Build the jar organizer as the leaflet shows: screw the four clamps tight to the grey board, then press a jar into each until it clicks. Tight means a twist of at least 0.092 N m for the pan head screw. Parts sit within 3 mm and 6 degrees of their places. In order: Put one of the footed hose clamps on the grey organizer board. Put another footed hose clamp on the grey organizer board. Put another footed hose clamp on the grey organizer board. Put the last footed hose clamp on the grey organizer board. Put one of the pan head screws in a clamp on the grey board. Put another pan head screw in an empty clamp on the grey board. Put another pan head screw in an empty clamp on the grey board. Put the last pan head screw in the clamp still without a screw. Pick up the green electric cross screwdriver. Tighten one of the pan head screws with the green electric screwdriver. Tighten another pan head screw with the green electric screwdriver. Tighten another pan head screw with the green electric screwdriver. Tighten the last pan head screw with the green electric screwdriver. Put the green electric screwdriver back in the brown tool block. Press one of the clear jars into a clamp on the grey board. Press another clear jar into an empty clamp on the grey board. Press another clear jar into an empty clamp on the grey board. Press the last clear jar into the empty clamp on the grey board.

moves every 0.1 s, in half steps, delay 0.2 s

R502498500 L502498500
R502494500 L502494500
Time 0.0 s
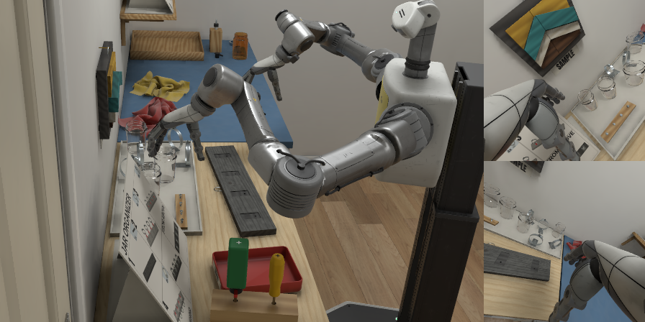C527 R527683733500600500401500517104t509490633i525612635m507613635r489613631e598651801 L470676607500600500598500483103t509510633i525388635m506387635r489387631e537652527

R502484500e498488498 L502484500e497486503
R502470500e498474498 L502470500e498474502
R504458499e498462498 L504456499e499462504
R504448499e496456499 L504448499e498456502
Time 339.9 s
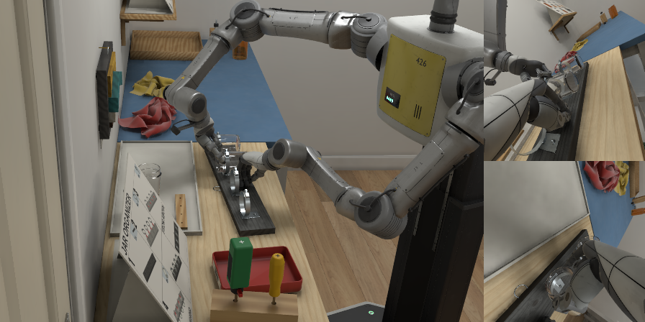C527 R495723690560576475483542589039t512512634i517586635m507549568r489547560e514620732 L519732672481596519567527431000t520445631i524437636m506452631r489445631e598696574

Rt499532494 Lt502480489
Rt499532494 Lt502480489
R500500498t500527496i503474495 Lt502480489
R502500498t499511499i501489499 Lt502480489
R502500500t500499500i500501500 Lt502480489
R495488503 Lt502480489
R483472508 Lt502480489
R472458510t500501500i500501500 Lt502480489
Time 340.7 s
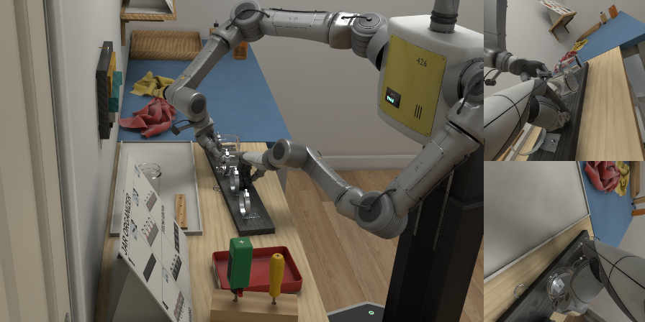C527 R494722690560576476483542589042t512510634i516588635m507549568r489547560e514620732 L519732672481596519567527431000t520445631i524437636m506452631r489445631e598696574

R468454513t500498500i500502500m500500501 Lt502480489
R472460510497498505500t499495500i500507500m500499506r500498505 Lt502480489
R478468505490496508500t499492500i500510500m500498508r500497507e507476515 Lt502480489
R483474498483494514500t499490500i500511500m500498508r500497507 Lt502480489
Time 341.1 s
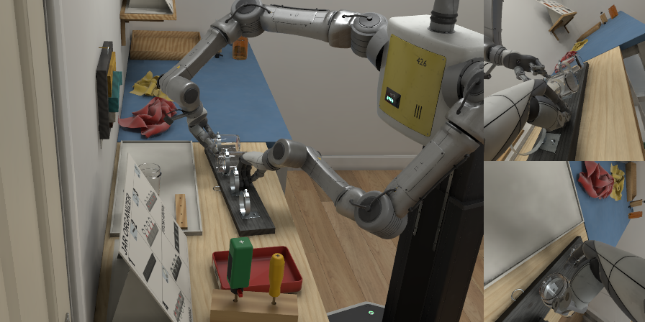C527 R487713692558577475481544588046t511507634i516592635m507548571r489545563e515616733 L519732672481596519567527431000t520445631i524437636m506452631r489445631e598696574

R484478493476492522500t499490500i500510500m500500506r500499506 Lt502480489
R485484489473492526500t499494500 L502500498t502480489
R483484489473492526500t500498500m500501502 L502490498t502480489
R481486488473492526500i500501500m500500501r500500501 L502482498t502480489
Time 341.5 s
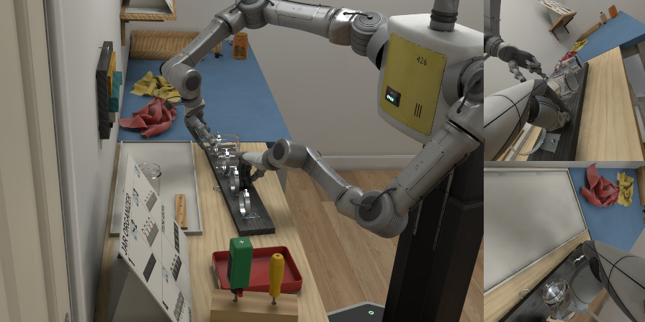C527 R483710691550580466470553579062t510497634i516604635m507547579r489543570e519611741 L519732671482596519567526431000t520445631i524437637m506452632r489445631e598695574

R481486486471492529500t500501500m500500501 L503474497t502480489
R483488485474492530500 L503470497t502480489
R480488484474492530500 L503466497t502480489
R478490484474492530500 L503454495t502480489
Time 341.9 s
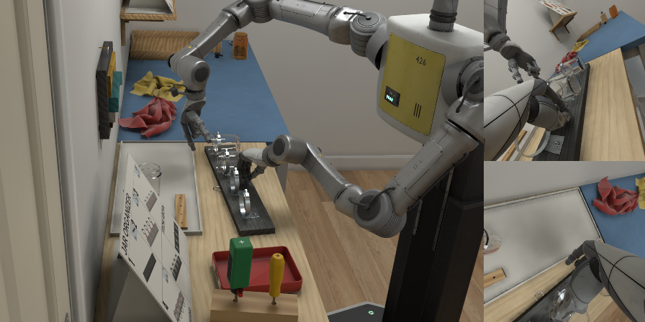C527 R477707687534580452452559564062t510498634i516605635m507547580r489543571e525608749 L519726671482597518567526431000t520445631i524437636m506452632r489445631e597694573

R476492483474492532500 L503440493500502502500t502480489
R476494483476492532500 L506418489t502480489
R476494483476492532500 L506400482502502502500t502480489
R476494483477494534500 L507392476502504502500t502480489
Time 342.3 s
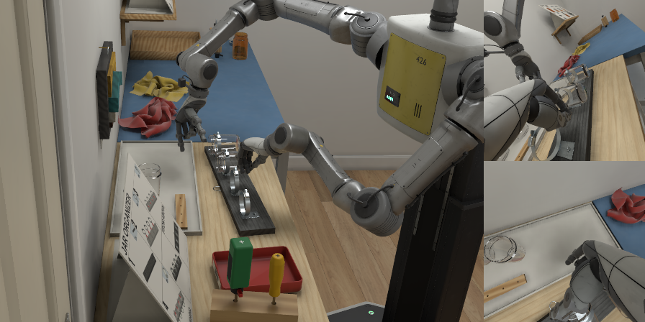C527 R471706683521577439435557550062t510498634i516605635m507547580r489543571e530608755 L520712669481596519567527431000t520445631i524437636m506452632r489445631e593691570

R473496481477494534500 L508390470502506502500t502480489
R473498481477492534500 L510392463502506502500t502480489
R473500481479494533500e500522502 L513396456503506503500t502480489e467454452
R473500479479494533500e497524497 L515402446505508503500t502480489e474452438
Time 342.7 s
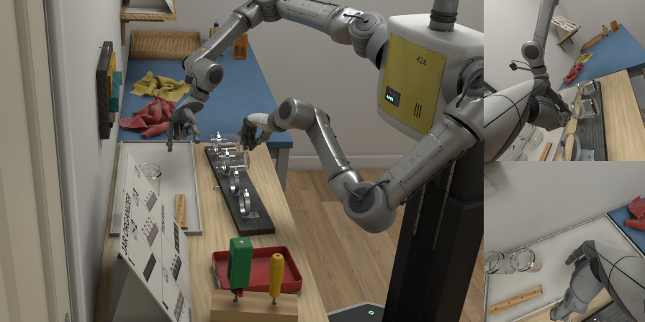C527 R465705679509570429421548538062t510498634i516605635m507547580r489543571e532611758 L521692664480596521564529429000t520445631i524437636m506452632r489445631e586683563

R473500477479494535500e495532495 L516410433507510503500t502480489e481442420
R473504477479496535500 L519432416507510505500t502480489e504450403
R474508475479496535500e504572501 L522456403508512507500t502480489e533466395
R474510475481496535500e521604510 L525494396510514506500t502480489e562488397
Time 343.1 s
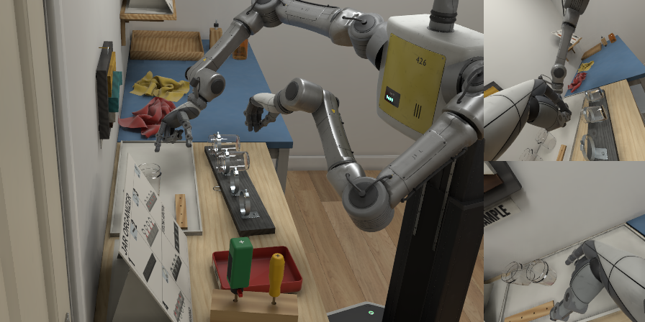C527 R457705674495558419408530527062t510498634i516605635m507547580r489543571e531617757 L524673648478593527557535426000t520445631i524437636m506452632r489445631e584673546

R475512481481498535500e522606506 L524532401509514504500t502480489
R476514483481500535500e512592491 L520566414507512505500t502480489
R478514482482500532500e504580481 L515584427507510503500t502480489
R484516485487502525500e500562480 L512598440507508503500t502480489
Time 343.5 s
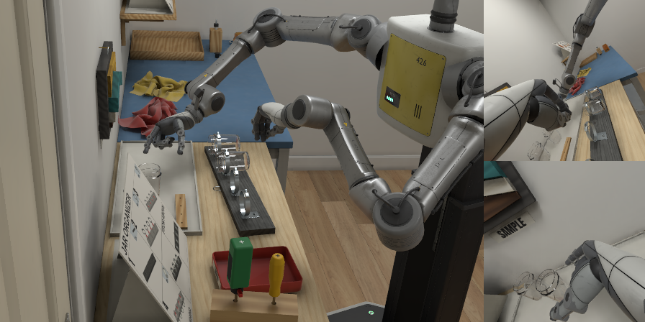C527 R451707669486546413403512522062t510498634i516605635m507547580r489543571e535635758 L528678630476591534549542424000t520445631i524437636m506452632r489445631e600673527

R491514488490502519500e498546480 L510602451504506501500t502480489
R496508493e499532486 L510604461504504501500t502480489
Re498516492 L510606469502504502500t502480489
L509602476502504502500t502480489
